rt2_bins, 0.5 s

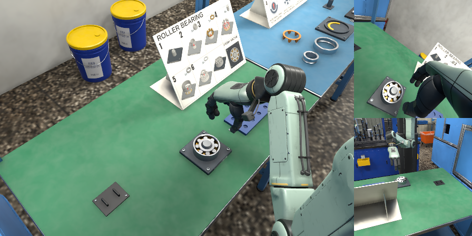R 441 -183 164, 0 0 -100, 100 3 0, 58, tips 20 18 149, 30 94 150, 8 95 150, -14 48 80. Camera 108 288 818, 50 -43 -76, -64 -77 1

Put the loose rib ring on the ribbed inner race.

1 128 128 128 128 128 128 128 128 128 128 128 128 128 128 128 128 128 128 128
